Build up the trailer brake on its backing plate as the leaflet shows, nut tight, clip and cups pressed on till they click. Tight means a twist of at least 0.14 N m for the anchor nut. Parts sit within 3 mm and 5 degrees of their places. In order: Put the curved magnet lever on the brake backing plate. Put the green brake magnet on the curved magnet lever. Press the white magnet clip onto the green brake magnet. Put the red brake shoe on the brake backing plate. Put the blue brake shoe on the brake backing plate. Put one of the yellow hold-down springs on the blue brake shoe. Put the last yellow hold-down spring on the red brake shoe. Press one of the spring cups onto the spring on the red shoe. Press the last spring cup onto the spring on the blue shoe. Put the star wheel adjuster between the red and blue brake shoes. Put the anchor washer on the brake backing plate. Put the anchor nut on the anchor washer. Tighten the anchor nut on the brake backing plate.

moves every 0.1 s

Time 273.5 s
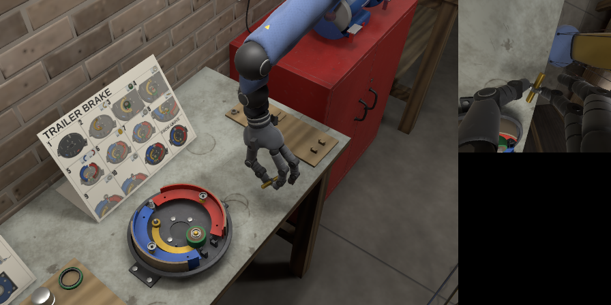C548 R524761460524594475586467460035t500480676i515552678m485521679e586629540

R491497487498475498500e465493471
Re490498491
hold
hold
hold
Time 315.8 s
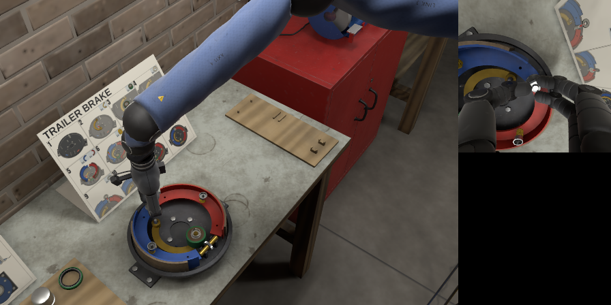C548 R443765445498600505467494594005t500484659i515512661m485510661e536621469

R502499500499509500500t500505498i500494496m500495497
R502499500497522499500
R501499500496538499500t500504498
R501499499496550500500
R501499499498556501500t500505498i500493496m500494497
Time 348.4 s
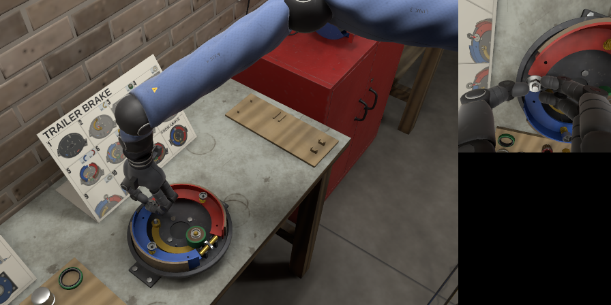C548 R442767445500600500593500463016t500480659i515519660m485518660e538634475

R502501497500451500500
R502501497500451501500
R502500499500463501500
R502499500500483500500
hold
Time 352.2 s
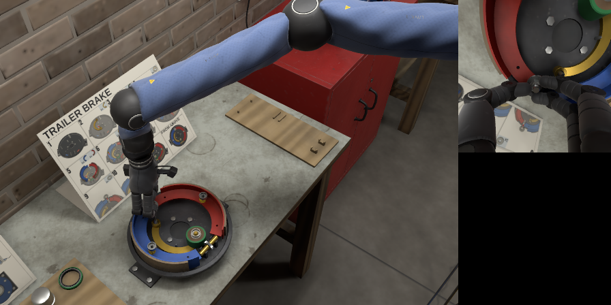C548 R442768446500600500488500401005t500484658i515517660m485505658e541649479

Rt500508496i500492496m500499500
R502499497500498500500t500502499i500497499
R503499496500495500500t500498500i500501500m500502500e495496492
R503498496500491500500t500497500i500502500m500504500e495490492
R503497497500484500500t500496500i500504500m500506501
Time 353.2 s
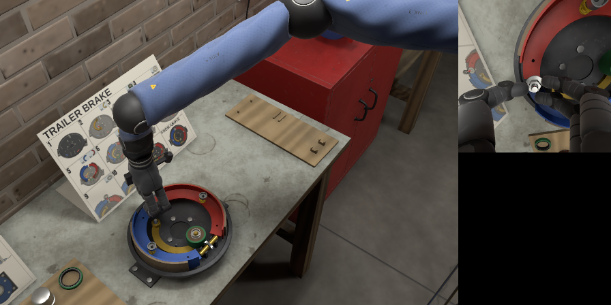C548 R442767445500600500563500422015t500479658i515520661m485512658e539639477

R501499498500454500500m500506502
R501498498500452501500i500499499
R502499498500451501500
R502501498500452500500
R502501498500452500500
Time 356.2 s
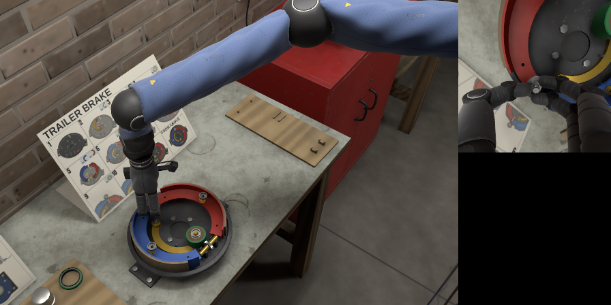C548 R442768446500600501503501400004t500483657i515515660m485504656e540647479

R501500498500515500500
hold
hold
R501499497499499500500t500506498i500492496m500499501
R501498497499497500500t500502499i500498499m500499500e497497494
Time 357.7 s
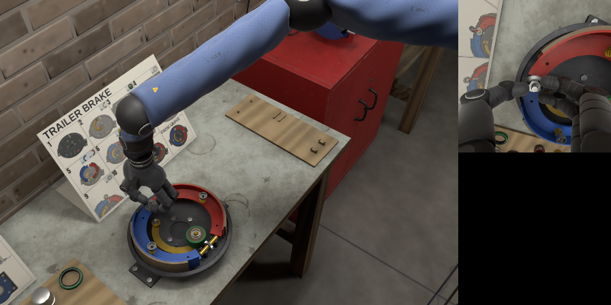C548 R442767445500600499596500473016t500480659i515519660m485517659e538633475

R502501498501451501500
R502502498500455501500m500501500
R502500499500473500500e496495489
R502499498500491500500
R501498499
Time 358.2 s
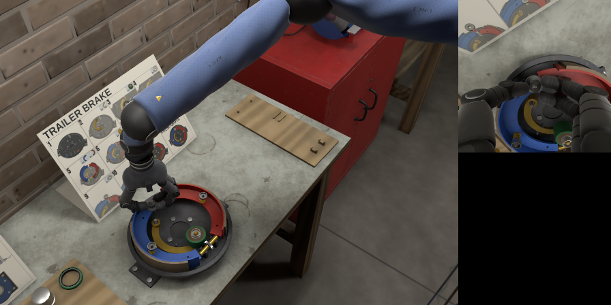C548 R443768444500600500594500535017t500479659i515519660m485518660e537627471

hold
Ri500496500m500496500
R501498498500501500500i500495500m500495500
R501498498500502501500i500495500
R501498498500503501500i500499500m500495500e500509500
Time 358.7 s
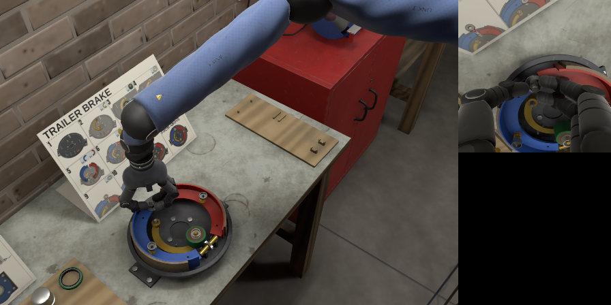C548 R443768444500600500594500533013t500479659i515516661m485514660e537627472

R501499499500503500500m500495500e499510497
R501500499500503500500i500500499m500495500e498510495
R501500498500504500500m500495500e499510497
R500498499500508500500t500503499i500498499m500500499
R502501499501513500500t500506497i500494497m500498498
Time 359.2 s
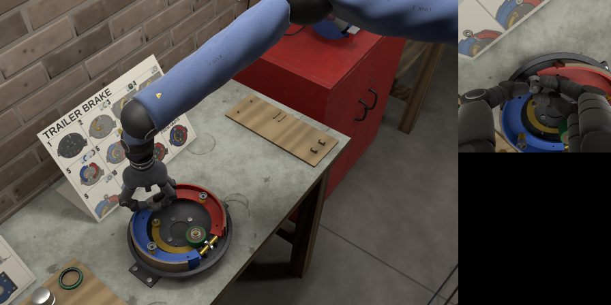C548 R443768444500600499597500525010t500480658i515516660m485508660e537629473

R500497499500527500500t500509496i500492497m500496497
R500498499500541499500t500508496i500491496
R500499499500547499500i500491496m500496498
R501499499500549500500t500507497i500491495
R501499499500549500500t500508497i500489495m500495498
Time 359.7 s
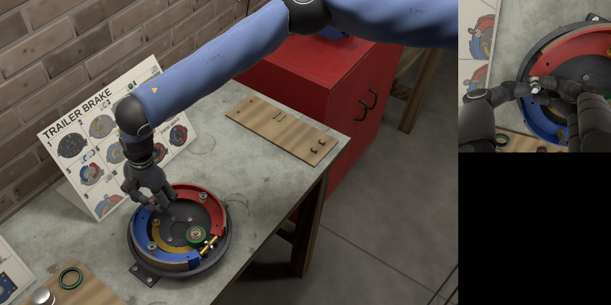C548 R442768445500600500588500453006t500483657i515515660m485507658e539637476

R501499499500549500500
R501500499500549500500t500509496m500495498e501519498
R501500499499549500500
R501500499499549500500
R501500499499547499500
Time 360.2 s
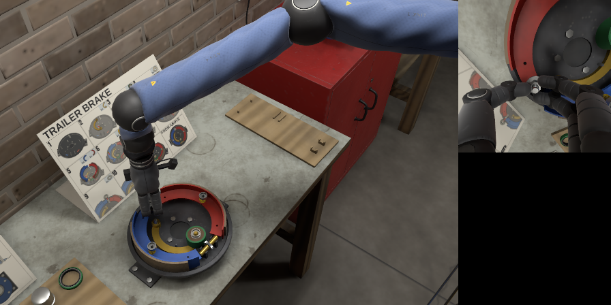C548 R442768445500600500516500401006t500483658i515514661m485508659e540646479

R501499498500481500500
hold
hold
hold
Ri500489493
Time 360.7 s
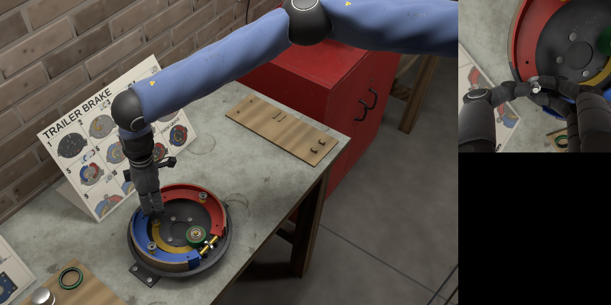C548 R442768445500600500532500405004t500483658i515514661m485506658e540645478

R501498499500500500500
hold
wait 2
Rt500505498i500493496m500498499
Rt500501500i500499500m500499500
R501499498500500501500t500499500i500501500m500501500
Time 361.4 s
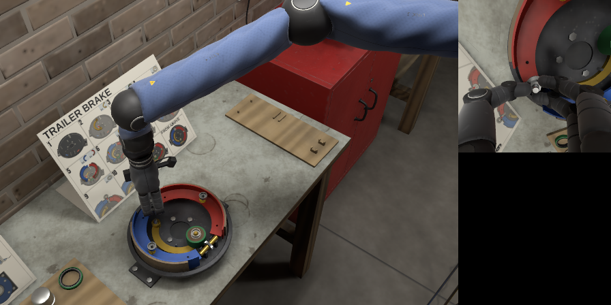C548 R442768445500600500532500405005t500483658i515515661m485506659e540645479

Rt500497500i500503500m500503500
Rt500496500i500504500m500505500
Rt500493500i500507499m500510500
Rt500485501i500513499m500518501
Rt500485500i500515499m500522501
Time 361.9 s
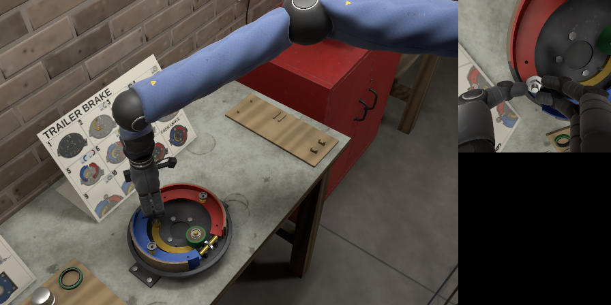C548 R442768445499600500532500405021t500475658i515522661m485515659e540645479

Rt500490500
Rm500510501
R502498499
R501496499t500500501
R501490499t500501500
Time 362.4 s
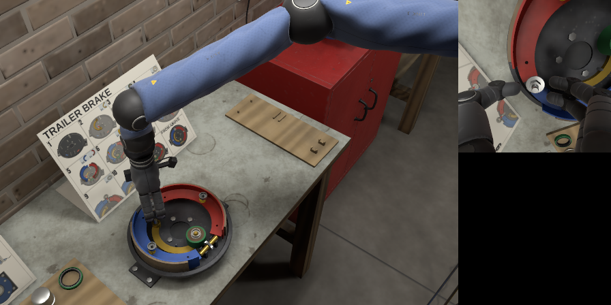C548 R442767445499600500532500405046t500465658i515533660m485532660e540645480

R502479498
R503470497e498476499
R507465495e497470501
R511463491
R515465487e502474506
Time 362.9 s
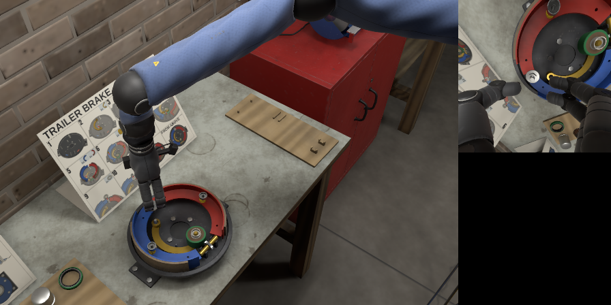C548 R445752443499600500532500405045t500466658i515533660m485532660e542632484

R519469485e503472504
R521471483e503477504
R521474483e504482505
R517476486e502477500
R514485489e500482496
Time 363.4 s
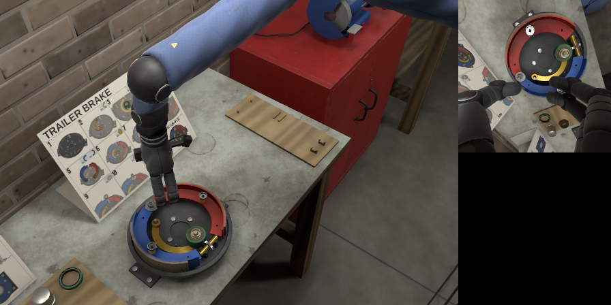C548 R455737436498600500532501405045t500466658i515533660m485532660e545617489

R506491493500500499500
R502497497
hold
hold
hold
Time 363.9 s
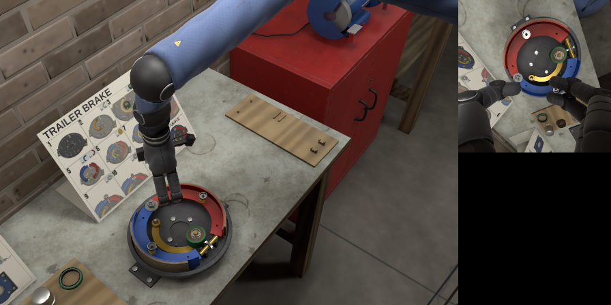C548 R456735434499600500532500405045t500466658i515533660m485532660e545614489

R493508504500488500500t500504500i500497500m500497500
R485518509500475500500t500512500i500489500m500489500
R482523510500465500500t500512500i500488500m500488500
R481524510500459500500t500501499i500499499m500499499e489506476
R482525510501456501500t500497501i500498500m500498500
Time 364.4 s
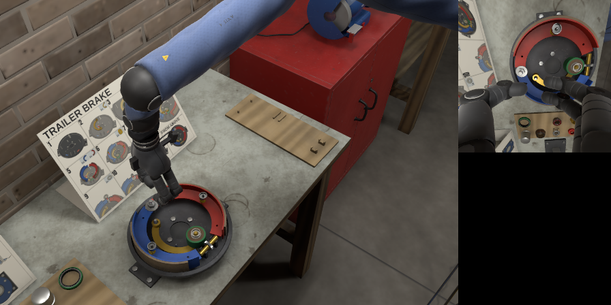C548 R448746439501600499574499432025t500476658i515524660m485523660e541616481

R483525510501456501500t500499501i500496500m500497500
R488524508501466501500i500495500e491520481
R492521505500478501500t500505500i500496500e494525489
R497513502500490501500t500505498i500497499m500497499e497518496
Rt500510495i500493497m500493497
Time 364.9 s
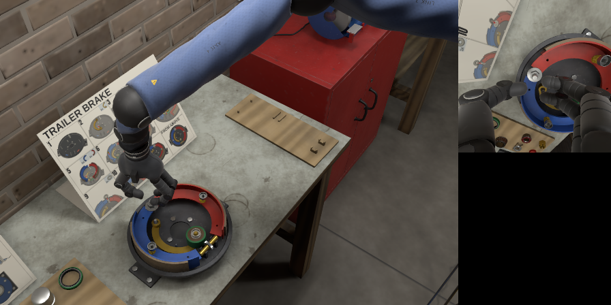C548 R442758443501600499598499480021t500477659i515521660m485520660e538623473

Rt500500499i500499500m500499500
Rt500503499i500496499m500497499
R501500498t500498503i500502502m500502502
R501506500500501500500t500500501i500500501m500500501
R502513502500503501500t500499501i500502501m500502501
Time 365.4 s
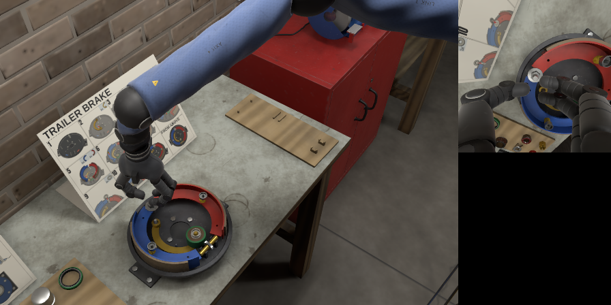C548 R442759443500600500598500480015t500480658i515518660m485517660e538624473

R502517502500504501500
R502517501501503500500
R501513500
R502509499e499518496
R502504499e500515498
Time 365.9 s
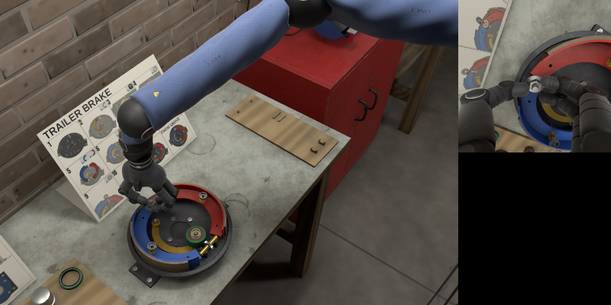C548 R442767445500600500597500476017t500480658i515519660m485519660e537631473

Re499509496
hold
hold
hold
hold
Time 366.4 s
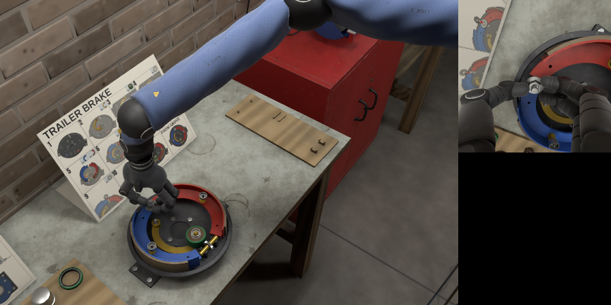C548 R442768445500600500597500476017t500480658i515519660m485519660e538632474

hold
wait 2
R501498500499501500500t500505500i500495500m500495500
hold
Rt500505500i500495500m500495500
Rt500498500i500495500m500495500
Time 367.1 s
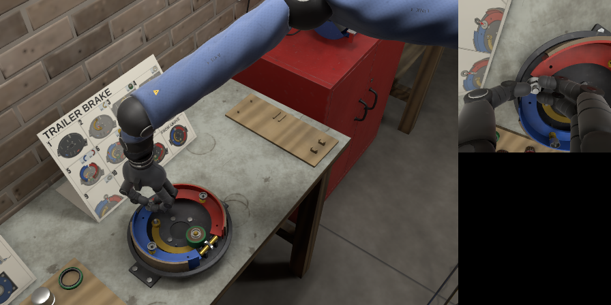C548 R442768445500600499597500475009t500483659i515514660m485514660e538632474

Ri500495500m500495500
R502499498500501500500i500500499m500495500
R501499499500502500500i500501499m500495500
R500499499500502500500t500505498i500497498m500499498
R500499499500504500500t500508497i500494498m500497497
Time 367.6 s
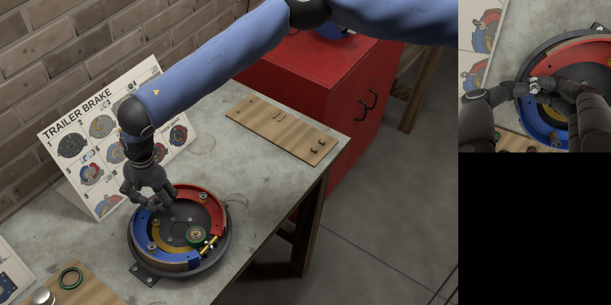C548 R442768445500600499596500472007t500482658i515513660m485510660e538633475

R501499499500505500500t500509496i500492497m500495496
R501499499500505500500i500491496m500494496
R501499499500506500500t500508496i500490495m500493496
R501499499500506500500
R501499499500506501500i500491495
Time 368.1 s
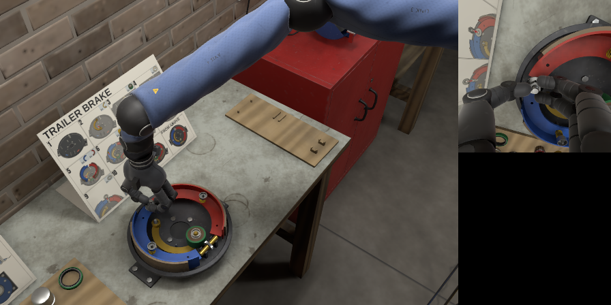C548 R442768445500600499593500462006t500483658i515512660m485511660e538634475

R501499499500506501500
R501499499500506500500
hold
R500499498501503500500
R500499498501503500500
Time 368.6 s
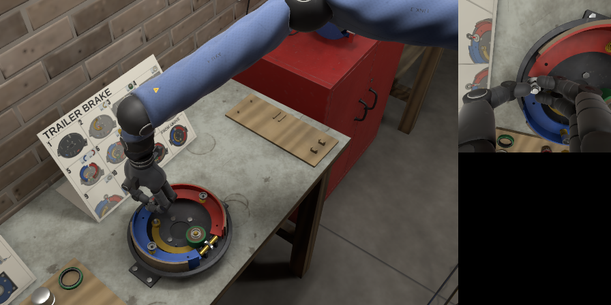C548 R442768445500600500589500455007t500483658i515512660m485512660e538635476

R501499498500503500500
hold
R501499499500503500500
R500499499500504500500
R500499499500505500500
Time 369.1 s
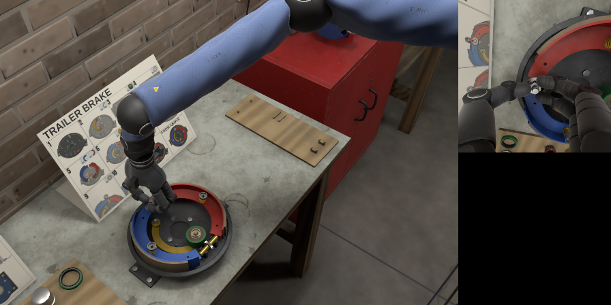C548 R442768445499600499587500451007t500483658i515512660m485512660e539635476

R501499498500506500500
R500500498501507500500
R500500498501507500500
R500500498500506500500
R500500498500505499500
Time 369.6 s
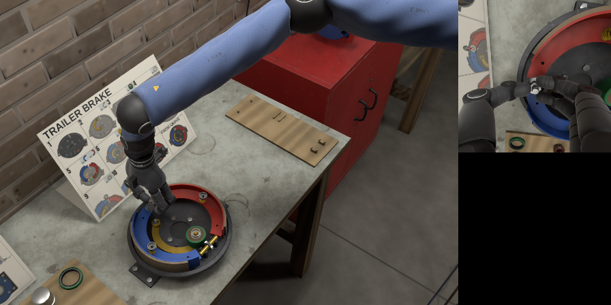C548 R442768445499600499581500442007t500483658i515511660m485513661e539637477

hold
R500500498500502500500
R500500498500503500500
R500500498500503500500
R500500498501503500500m500489494
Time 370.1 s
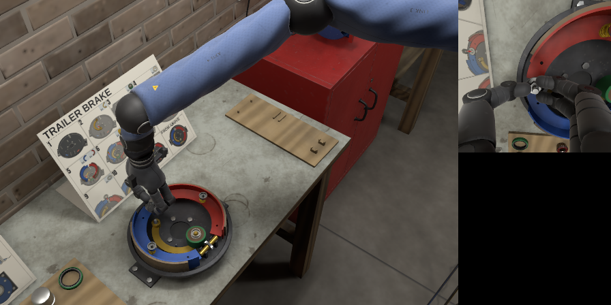C548 R442768445500600499579500439007t500483658i515511660m485513661e539637477

R500500498501504500500
R500500498500506500500
R500500498500506500500
R500500498500506500500
R500500498500505500500
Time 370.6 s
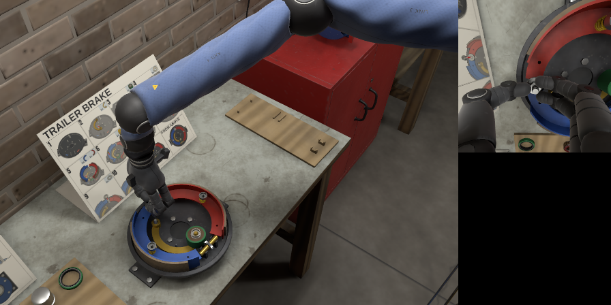C548 R442768445500600499573499432007t500482658i515510659m485514661e539638477

hold
R500500498501502500500
R500500498501503500500
Ri500495498m500487494
R500500498500502500500
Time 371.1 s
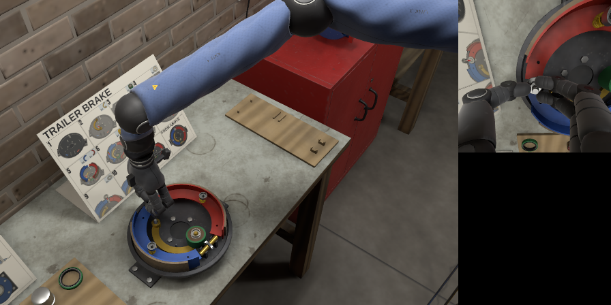C548 R443768445500600500570500429007t500482658i515509658m485514661e539638477

R500500498500504500500
R500500498500506500500
R500500498500506500500
R500500498500506500500
R500500498500506500500i500497499m500486492
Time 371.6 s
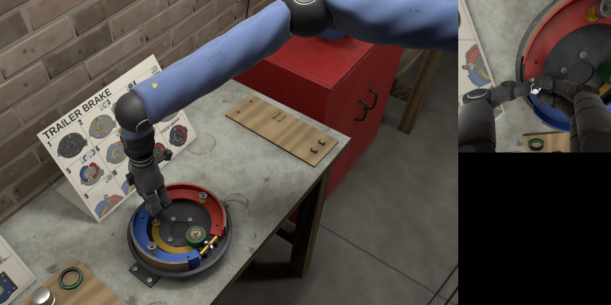C548 R443768445500600499564499423006t500482658i515508658m485514662e539639478

R499501498500506500500
R499501498501506500500
R499501498501506500500
R499501498500505500500
Ri500499500m500486492
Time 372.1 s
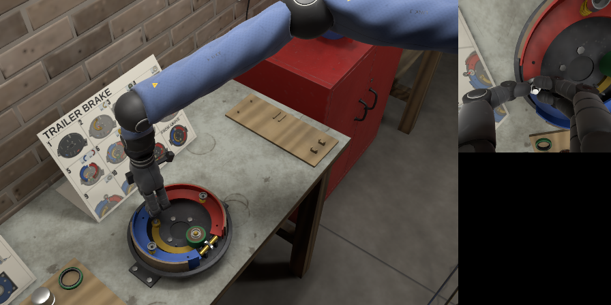C548 R443768446500600499556499417006t500483658i515507658m485515662e539641478

R499500498500502500500
R499500498501503500500
Rm500484490
R499500498500502500500
Ri500500501m500485491
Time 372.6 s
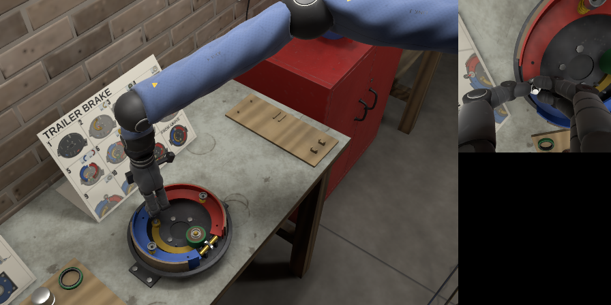C548 R443768446500600499553499415006t500483658i515507658m485515662e539641478

hold
hold
R499500498501502500500m500484490e497501491
R499500498501504500500
R500499498501505500500
R500499499501505500500
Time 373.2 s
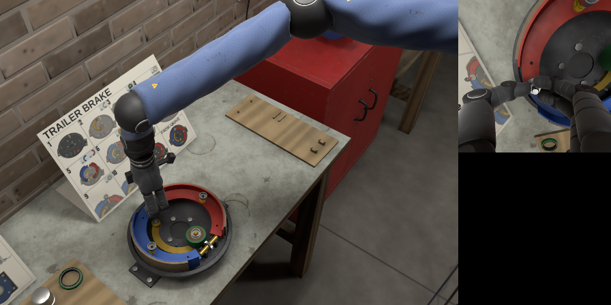C548 R443768446500600500548500412006t500483658i515506658m485516662e539640478

R500499499500504500500i500502501
hold
hold
R501498499500500500500
hold
hold
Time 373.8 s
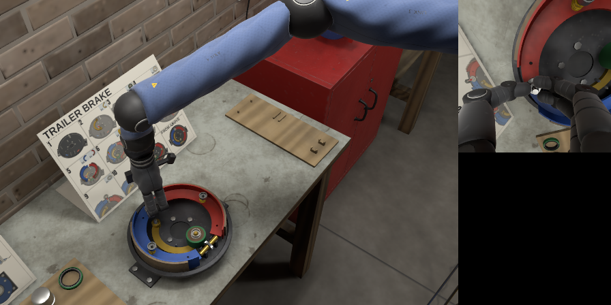C548 R443767446500600500547500412006t500483658i515506658m485516662e539640478

hold
R501498499500500500500
Ri500503502m500483489
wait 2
Rt500506497i500502502m500488493
R500498499501501500500t500502499i500501500m500496498
R500499499t500499500m500501500
Rt500497500i500503500m500502500
Rt500495500i500504500m500504500
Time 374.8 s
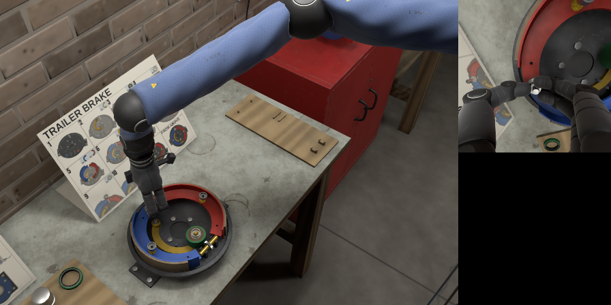C548 R443767446500600500546500411008t500482658i515507658m485517662e539641478

R500499498t500495500i500506500m500505500
Rt500489500i500515500m500513498
Rt500485500i500525501m500515498
Rt500489500i500525501m500511498
Ri500517501
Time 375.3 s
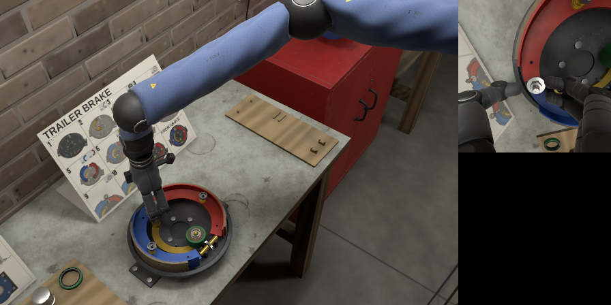C548 R442768446500600500546500411042t500467658i515529659m485532660e539641477

Ri500505501
R502497499t500500501i500499501
R502492499i500497501
R501481499
R502471498
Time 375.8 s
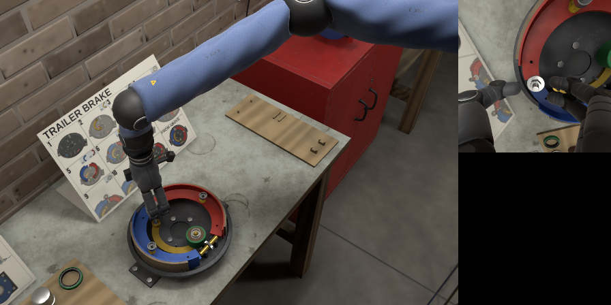C548 R443764446500600500546500411046t500466659i515533660m485533660e539638479

R506465495t500500499
R510463492500500500500
R514466488
R518469485e504480507
R520471483e503472503
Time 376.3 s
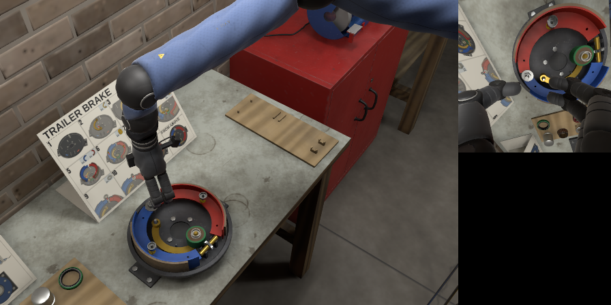C548 R448746441499600500546501411045t500466658i515533660m485533660e543626486

R520472482e503472502
R518475484
R515484489
R507491494
hold
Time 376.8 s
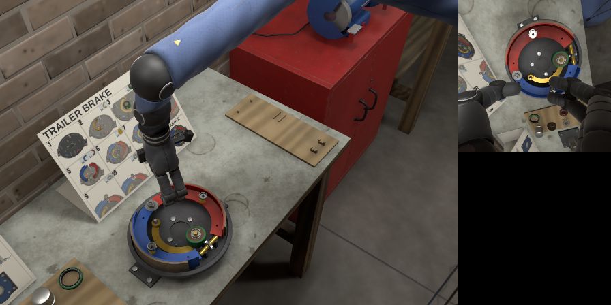C548 R456735435499600500546501411045t500466658i515533660m485533660e545615489

hold
hold
hold
hold
hold
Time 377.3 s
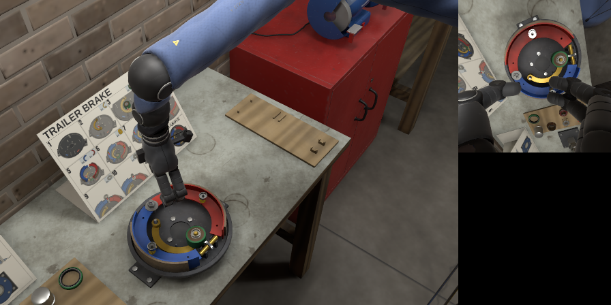C548 R456735434500600500546500411045t500466658i515533660m485533660e545615489

hold
hold
hold
hold
hold
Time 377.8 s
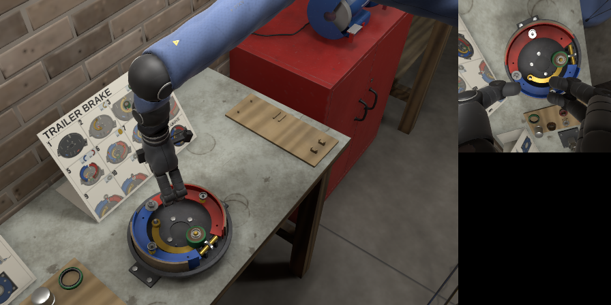C548 R456735434500600500546500411045t500466658i515533660m485533660e545616489

done
